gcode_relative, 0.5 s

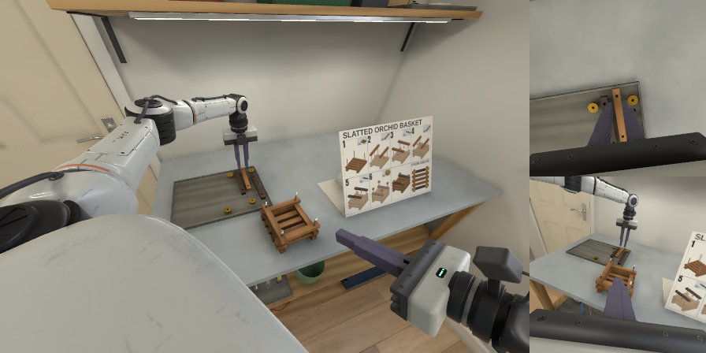R 395 75 181, 19 89 -42, 98 -21 0, 0. L 524 555 60, -1 -1 -100, 87 -49 0, 21. Base. Head 43 40. Camera 132 58 520, 56 52 -64, 68 -73 0

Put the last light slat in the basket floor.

T2 G91 G1 X-0.3 Y0.7 Z-10.9
